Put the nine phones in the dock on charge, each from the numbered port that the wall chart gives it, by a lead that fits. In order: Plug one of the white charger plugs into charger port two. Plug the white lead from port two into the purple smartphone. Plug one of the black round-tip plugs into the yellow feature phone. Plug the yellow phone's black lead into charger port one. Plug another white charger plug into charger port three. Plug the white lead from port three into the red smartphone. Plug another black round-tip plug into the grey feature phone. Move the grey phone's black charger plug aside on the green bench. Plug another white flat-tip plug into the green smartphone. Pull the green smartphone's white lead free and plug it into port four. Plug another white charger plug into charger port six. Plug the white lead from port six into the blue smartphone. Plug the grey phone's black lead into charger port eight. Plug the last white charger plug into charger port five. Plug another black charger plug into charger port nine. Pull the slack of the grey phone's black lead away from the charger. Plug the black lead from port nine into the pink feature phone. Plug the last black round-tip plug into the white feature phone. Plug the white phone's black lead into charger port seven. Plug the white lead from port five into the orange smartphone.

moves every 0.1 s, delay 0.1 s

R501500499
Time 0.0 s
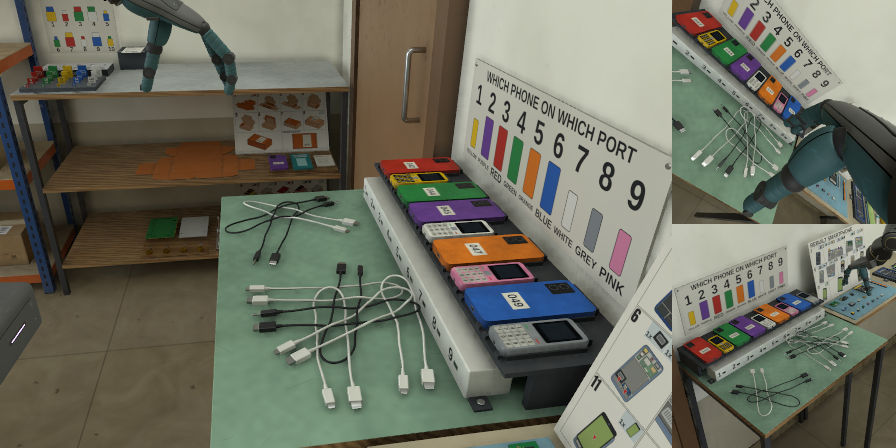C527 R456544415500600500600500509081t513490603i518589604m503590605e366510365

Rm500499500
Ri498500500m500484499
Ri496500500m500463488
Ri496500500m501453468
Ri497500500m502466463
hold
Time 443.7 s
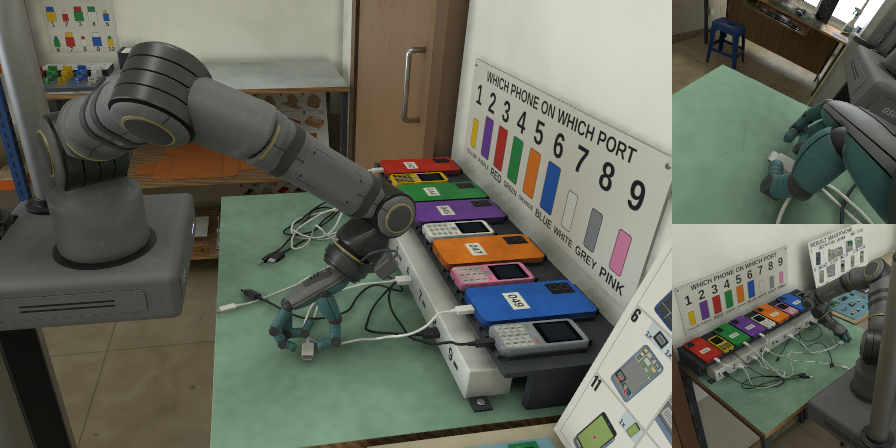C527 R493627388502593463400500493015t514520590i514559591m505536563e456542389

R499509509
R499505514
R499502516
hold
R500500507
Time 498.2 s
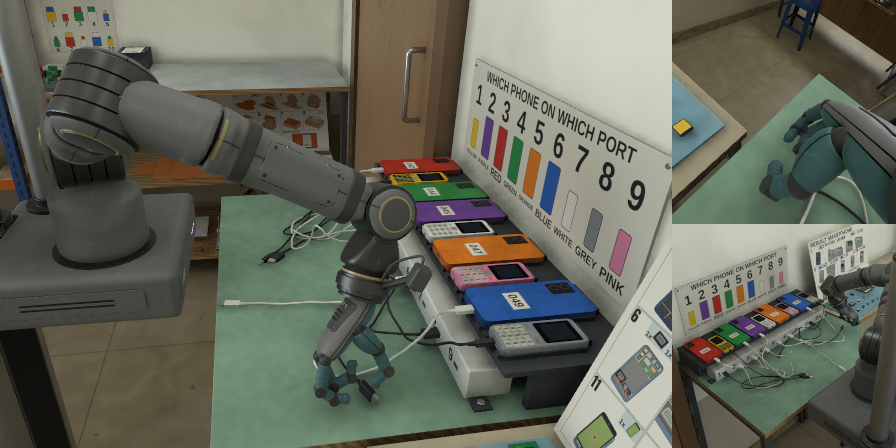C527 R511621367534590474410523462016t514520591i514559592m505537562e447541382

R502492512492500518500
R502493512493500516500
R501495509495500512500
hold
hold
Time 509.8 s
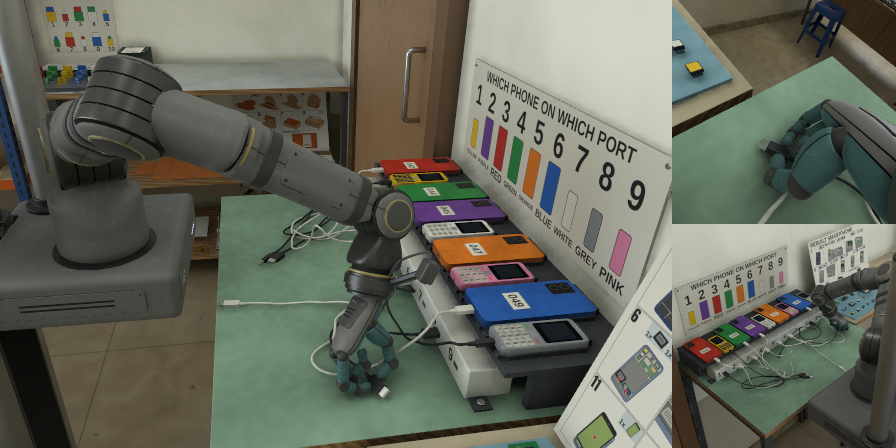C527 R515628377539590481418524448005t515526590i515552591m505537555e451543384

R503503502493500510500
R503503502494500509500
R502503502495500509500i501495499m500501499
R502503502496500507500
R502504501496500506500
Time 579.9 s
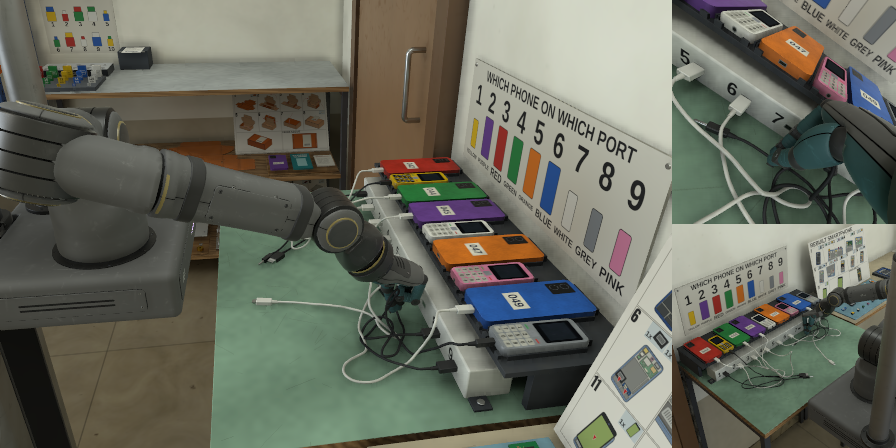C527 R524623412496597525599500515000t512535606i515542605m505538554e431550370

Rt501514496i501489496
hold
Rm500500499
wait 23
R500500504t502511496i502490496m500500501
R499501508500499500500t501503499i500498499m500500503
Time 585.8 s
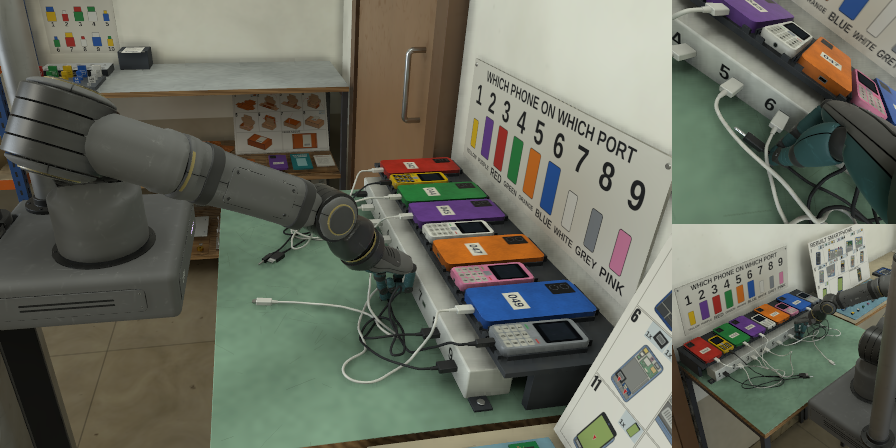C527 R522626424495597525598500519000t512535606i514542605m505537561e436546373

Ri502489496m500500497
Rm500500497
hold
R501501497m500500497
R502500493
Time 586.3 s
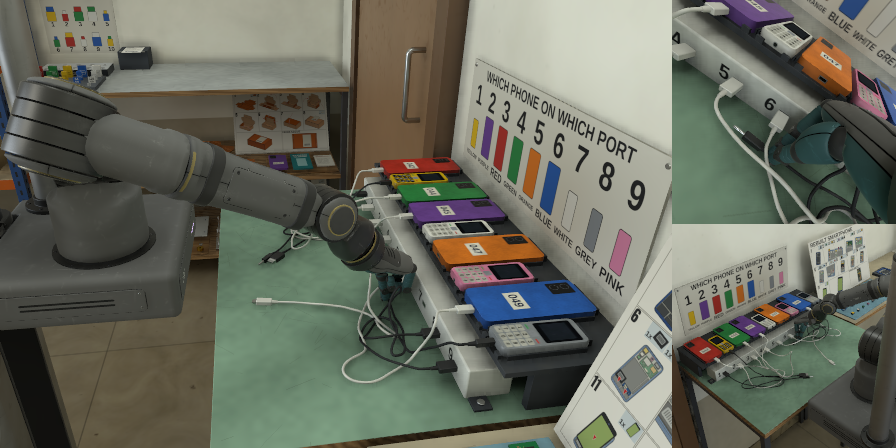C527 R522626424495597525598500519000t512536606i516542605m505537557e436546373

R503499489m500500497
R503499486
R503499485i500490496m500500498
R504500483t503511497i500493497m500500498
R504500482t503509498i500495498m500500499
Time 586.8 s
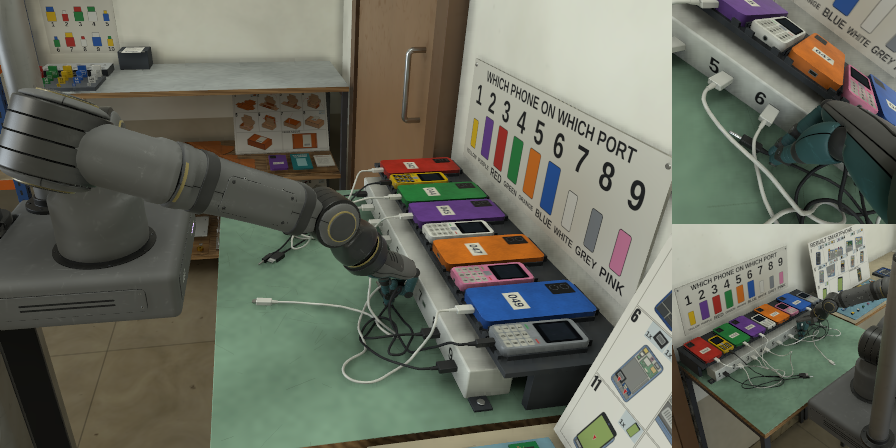C527 R523626419495597525598500518000t510536605i515542605m505538555e434549371

R504499482t503510497i500494498m500499501
R503496484t503512497i500493498
R503493488t504513496i501492497
R502490491t504514496i502491496
R501487494t504515496i502490496m500500499
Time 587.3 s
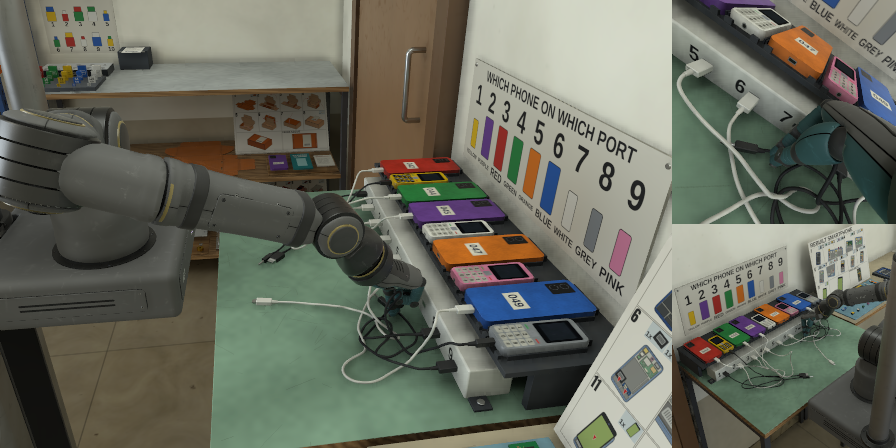C527 R524624413495597525598500519000t510536605i514542605m505537555e431552369

R500489496t504515495i501489495m500501498
hold
hold
hold
hold
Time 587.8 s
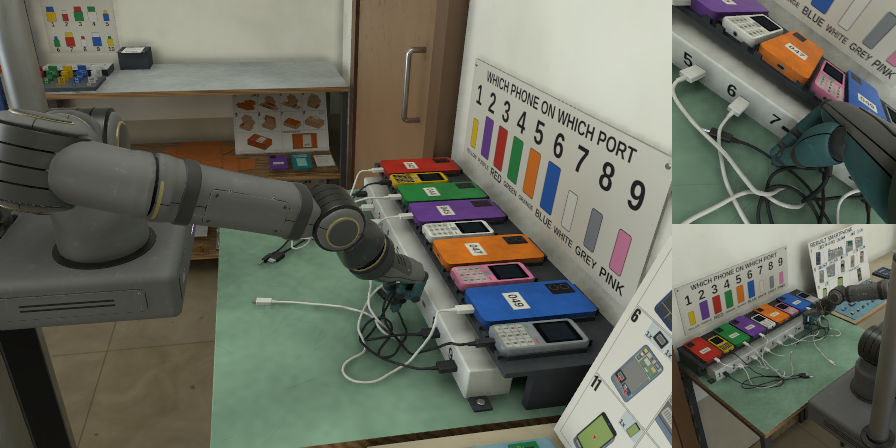C527 R524621412495597525598500519000t508537605i514542605m505538553e430552369

Ri502489496
Rm501500499
hold
hold
hold
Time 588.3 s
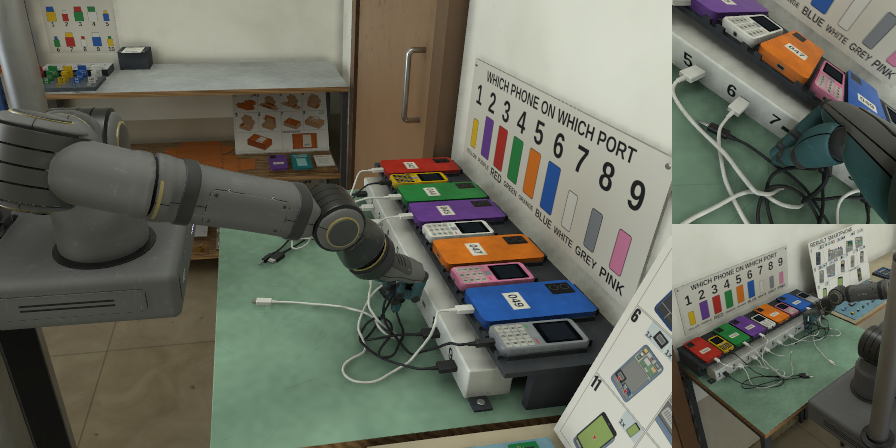C527 R524621412495597525598500519000t508537605i515541605m506538553e430552369

Rt506514496
hold
hold
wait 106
R501501504504500501500
R500503508508500502500t505509497i501495498m500499502
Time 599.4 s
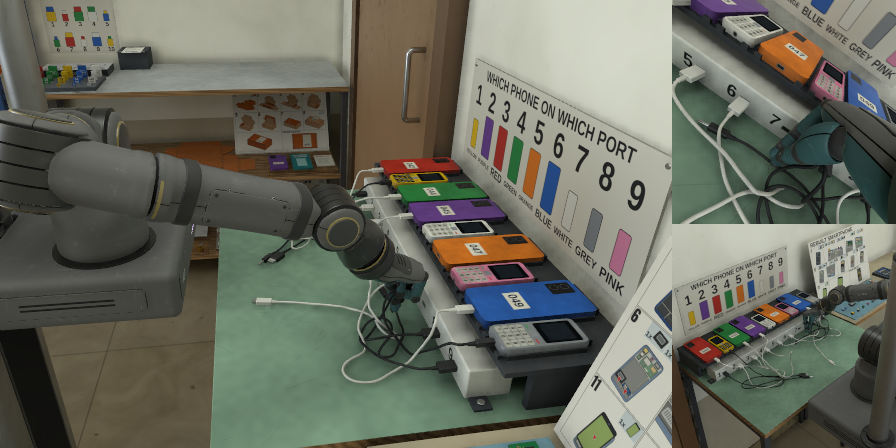C527 R524621412495596526598500519000t508536605i515540605m506539553e430552369

R500505512511500502500t504498499i499505500m500500503
R499506513513500502500t504488500i498513501m500497506
R499506513513500502500t504489499i498516501m499498507
R499506513512500502500i499510500m499499506
R499505513510500502500m500500502e499524497
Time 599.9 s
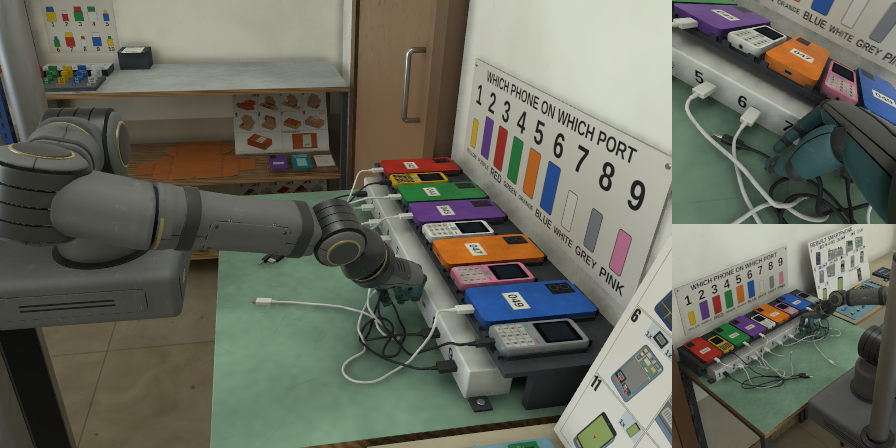C527 R523623417492590542598500518007t512526604i513553606m505536561e430561367

R499505512508500502500m500500501e500523498
R499505511506500501500m500500501
R499506510505500501500
R499506510504500501500
R499506510504500501500
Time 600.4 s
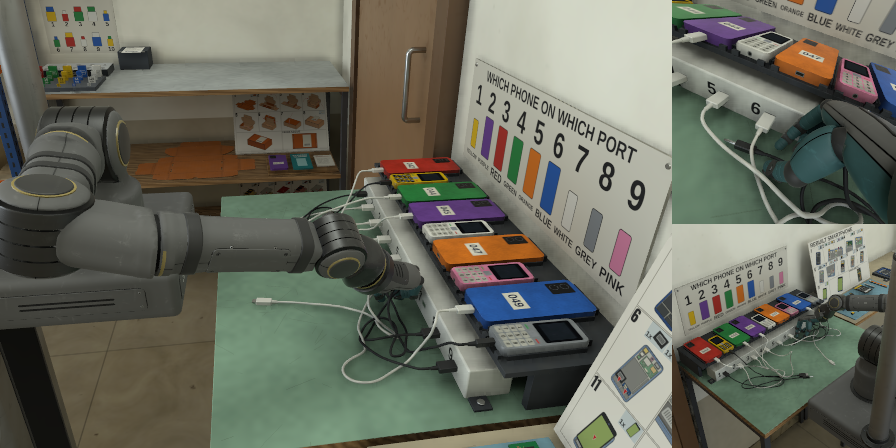C527 R523625422491586550598500519008t513524604i513554606m505536562e430568366

R499506509
R499506508
R498507507
R498509507t500501501i500496500
R498509507t499503501i500495500
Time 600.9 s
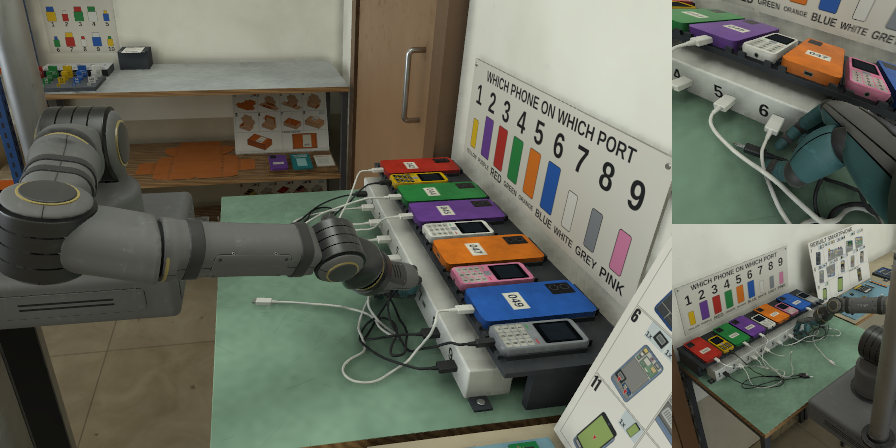C527 R523626424491585552598499518007t513525604i513553606m505536562e430569366

Ri500494500
Rt499505500i501493500
R499510504t499505500i501493500
Rt499506500i501492499
Rt498506499i501491497
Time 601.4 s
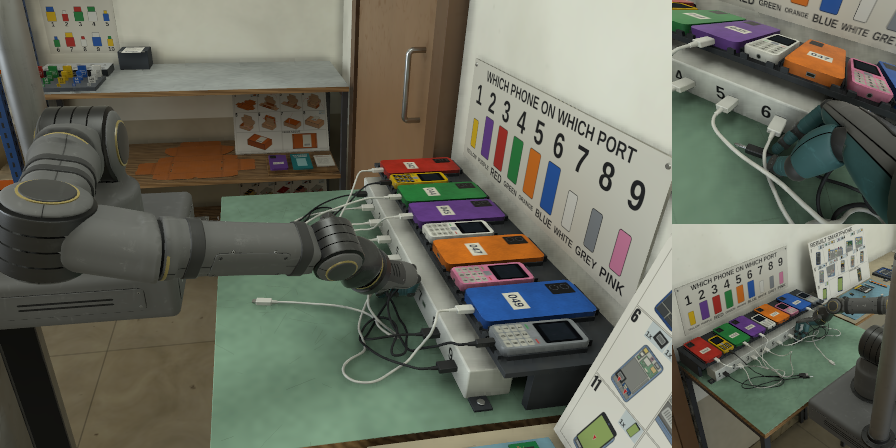C527 R522626425491585552598499518000t515529605i514547607m505536562e431569367

Rt498507499i501491497
Rt497504499i500498499
Rt497506498i500496499m500500499
Rt497508497i501494498m500500498
Rm500500497
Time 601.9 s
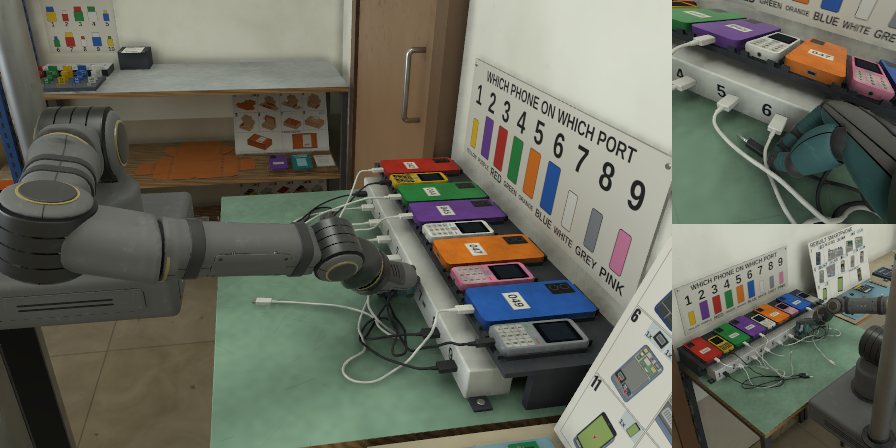C527 R522626425490585552598500518000t516532605i514541605m505536561e431569367

Rm500500497
Rm500500497
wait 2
R500502501t497506498i501497499
R500498498t496501499i499504500m500500501
R500497498t496494500i498511501m500500504
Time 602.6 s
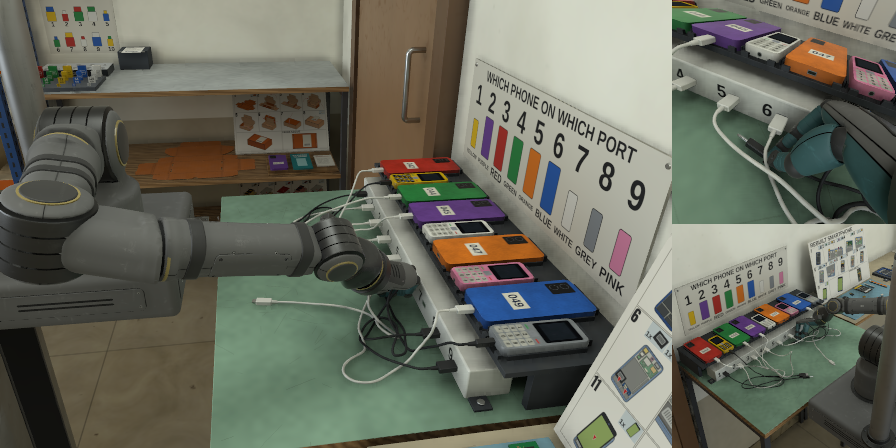C527 R522626425490585552598500519000t516532605i515541605m505536558e431569367

Rt497492500i498513501m500500505
Rt498492500i499511500m500500503
R499500499t499496500i499505500
Rt500497500i500502500
R499500500t500498500
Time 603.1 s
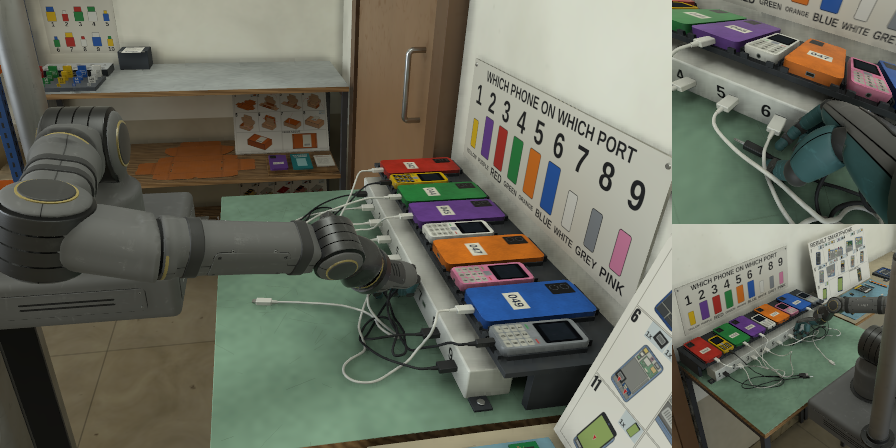C527 R522626425490585552598500519008t513525604i513554605m505536562e430569366

R499500502
R499501505
R499501506
R500501506
R500501505t500499501
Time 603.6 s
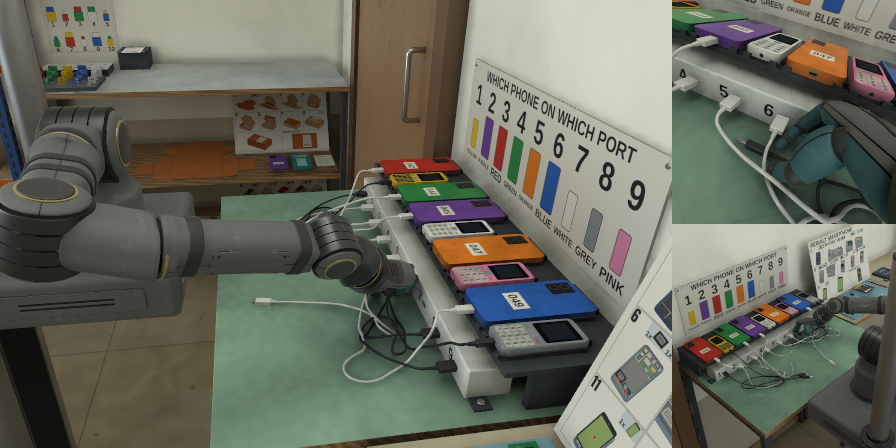C527 R521626426490585552598500519009t513524604i513554605m505536562e430568366

hold
hold
Rt500502500i500498500
Rt500505500i500496500
R500501501t500506500i500495500
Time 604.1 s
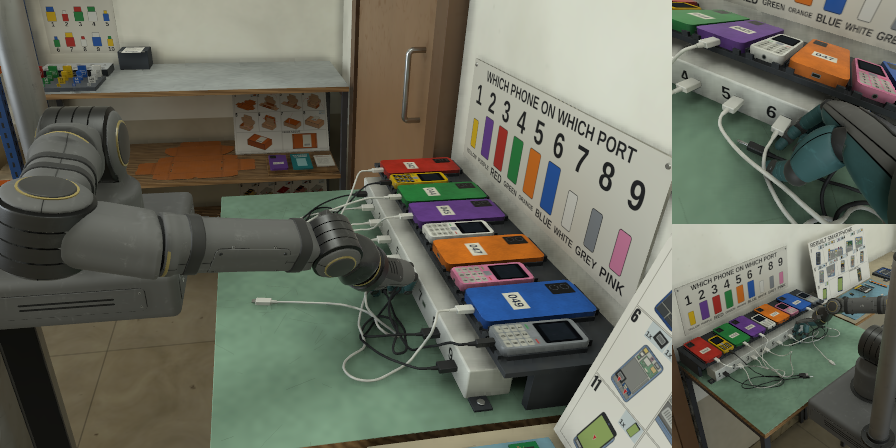C527 R521626426490585552598500518008t513524605i513553605m505536562e430568366

Rt500506500i501495500
Rt500506500i501494500
Rt499506500i501494500
Rt499506500i501494500
Rt499507500i501494499
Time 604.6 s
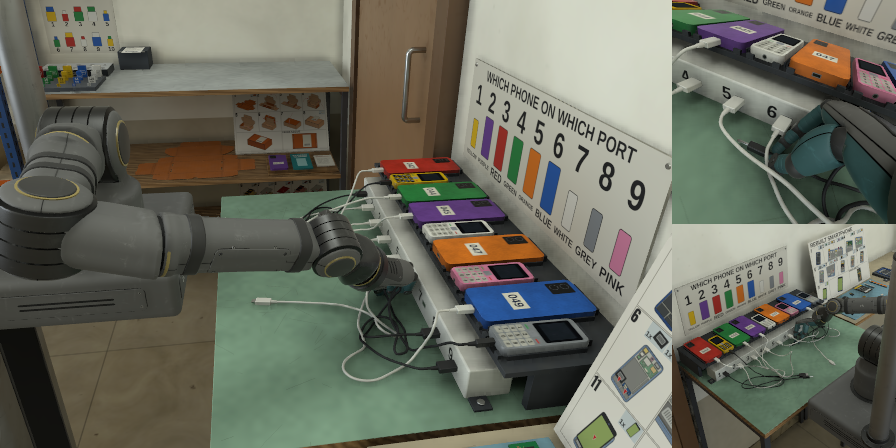C527 R521626426490585552598500519000t514532605i514546606m505536562e430568366

Ri500497499
Rt500509497i501493498
Rt500513496i502490496m500500498
Rt500513496m500500497
hold
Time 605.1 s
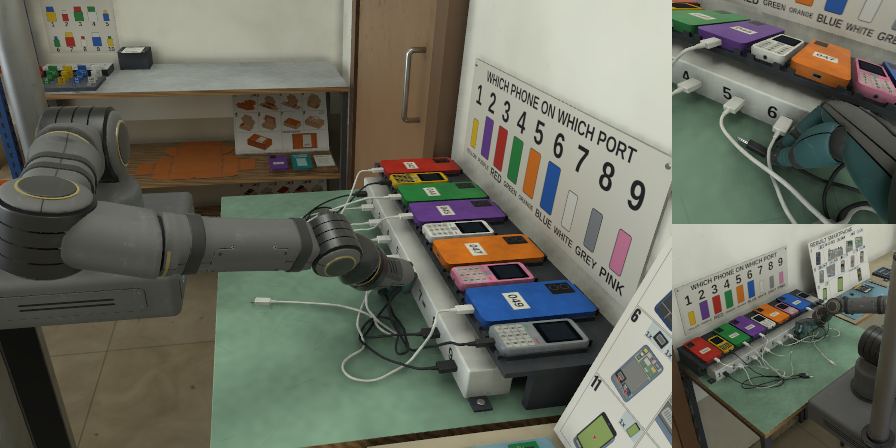C527 R521626427490585552598500519000t514535606i515540605m505536561e430568366

Rm500500497
Ri500491496
Rm500500498
hold
R500501498499500500500
R500501495497501500500m500501499
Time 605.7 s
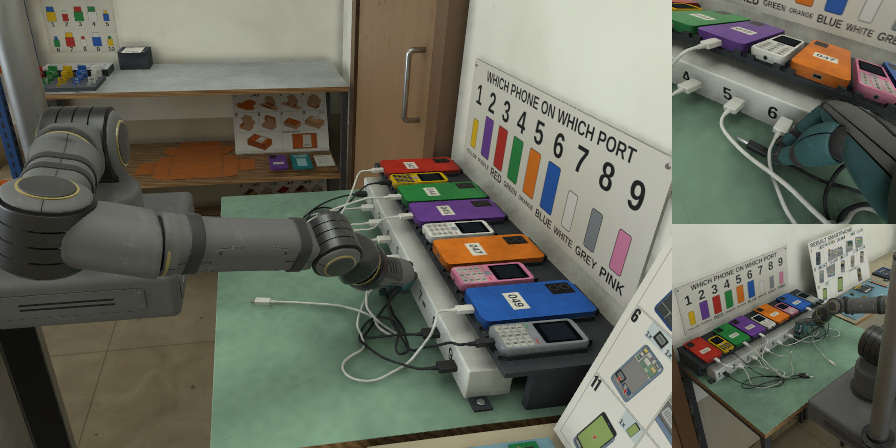C527 R521626427490585552598500519000t513535606i515542605m505536557e430568366

R500501491495502499500
R500501489494502499500
R500501488494502499500t501514496i501488496m500500499
R500501488493502499500i501488495m500500498
R500501487493502499500m500500498
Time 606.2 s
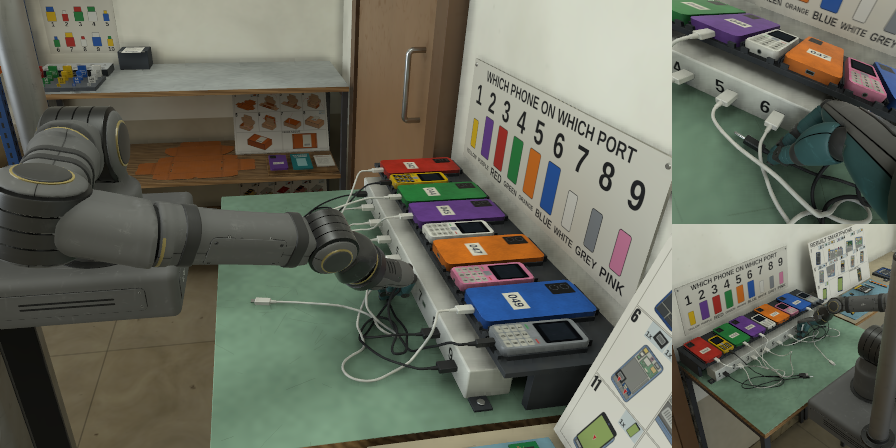C527 R521626423493589546599500516000t513535606i514541605m505537555e429564366

R500501487492501499500t501515495i502488495m500500498
R499501486492500499500
R499501485492500499500m500500499
R499501485492500499500i498491496
R499501485492500499500
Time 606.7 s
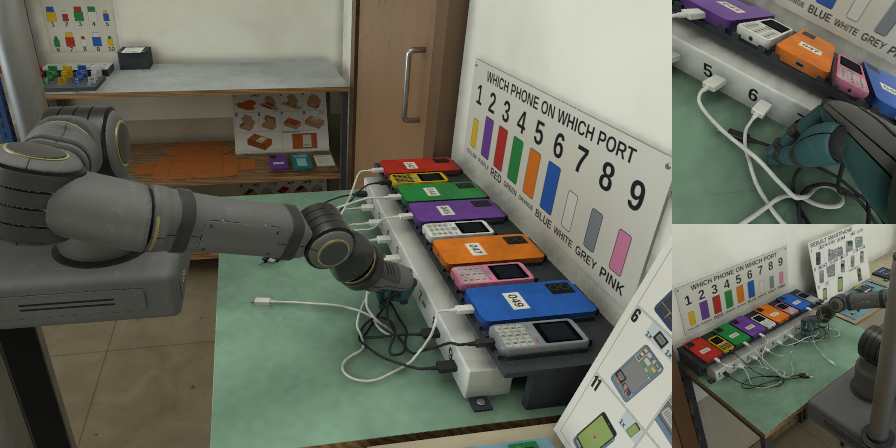C527 R521626417494593536599500515000t512536606i519539605m505537553e428559367

R499501487493500499500t501512496i497492496
Rt501502499i496499499m500499504
Rt501492499i496508500m500499507
Rt501489499i498511500m500501506
Rt501489499i499510500m500500505
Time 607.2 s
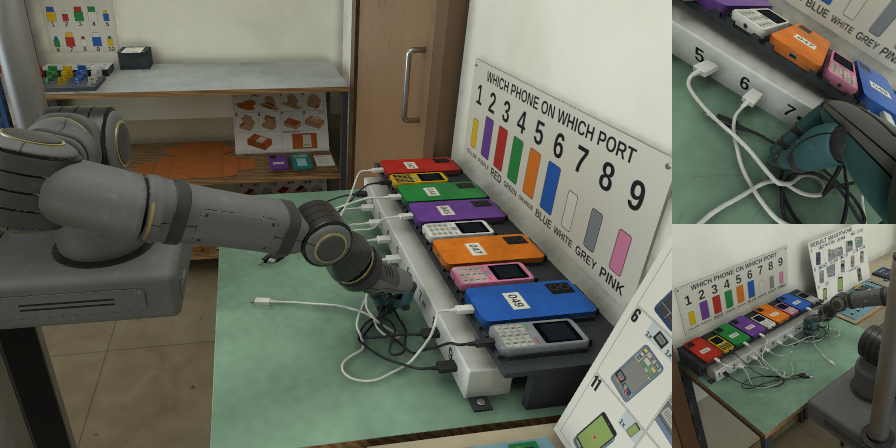C527 R520626414495595531599500516000t513532604i515547605m505537559e428556367

Rt500490500i498507501m500500503
Rt500493500i498503500
Rt500495500m500500501
hold
hold
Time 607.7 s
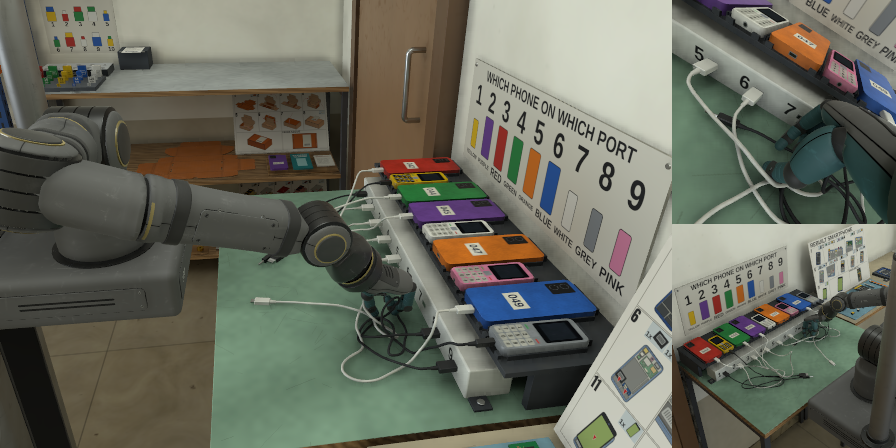C527 R520626414495595530599500516010t513522604i513553605m505537562e428556367

R501499501t500503500i500498500
R501498502t500505499i501496499m500500498
R501497503m500500497
Rt500503500
Rt499498501i499504501m500500502
Rt499499501i499501501m500500502
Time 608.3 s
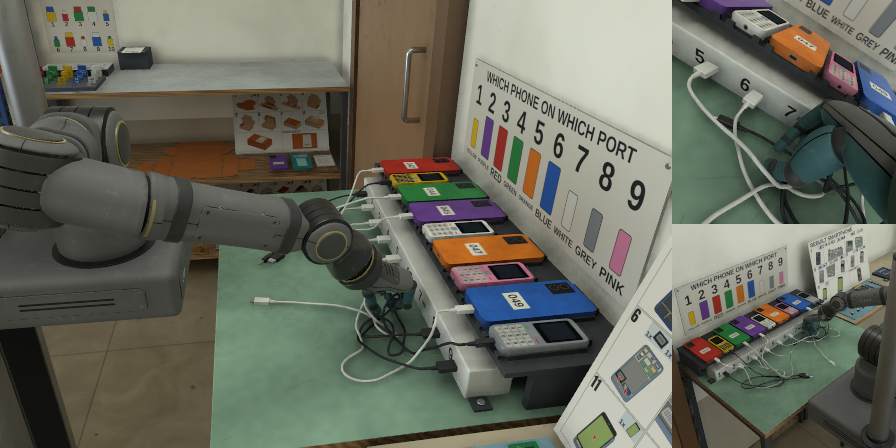C527 R521625414495595531599500515004t513527603i514550604m505537560e428556367

Rt500498501i499503501
Rm500500501
Ri500502500
hold
R501500501
R503499503499500500500
R505499506
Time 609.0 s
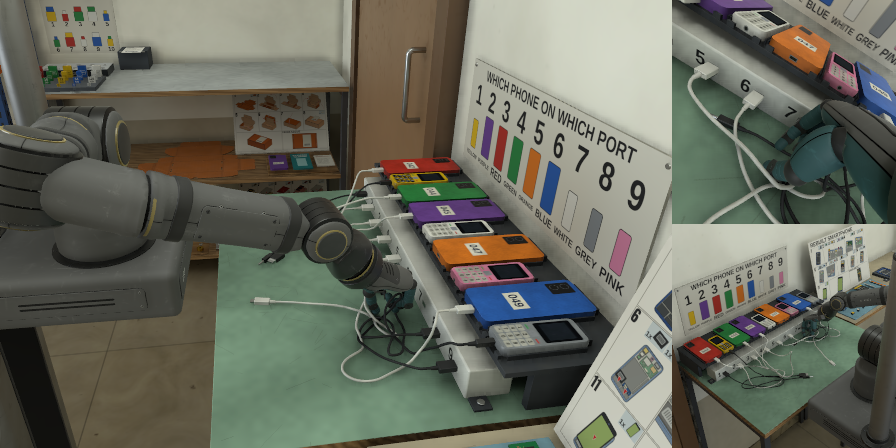C527 R521625414495595531599500515009t513524605i513554605m505537563e428555368

R506500507498500500500
R505502508498500500500
R501502505498500500500
R496502503498500500500
R492501501
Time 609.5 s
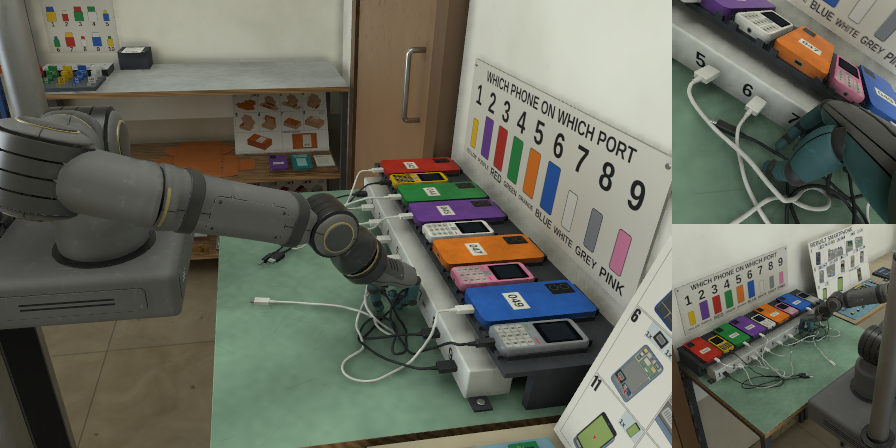C527 R522626417495596528599500515009t513524605i513554605m505537563e431553369

R491500500
R494494499
R497486499
R499478499501500500500
R499472500502500500500
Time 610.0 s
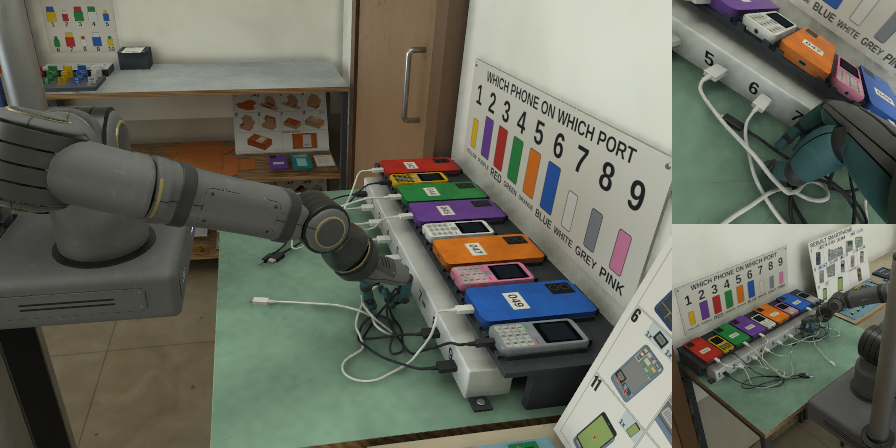C527 R519623417496596527599500515009t513524605i513554605m505537563e428551369

R497469499503500500500
R496469499
R497477499502500500500
R498487500
hold
